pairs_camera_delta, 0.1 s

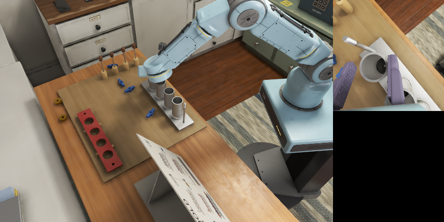R -32 -161 1085, -2 -9 100, 100 -5 1, 49. Camera 1703, -2 -65 -76

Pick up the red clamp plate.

position x=-4 y=-22 z=-35 rotation rx=+0.0 ry=-0.3 rz=-0.3
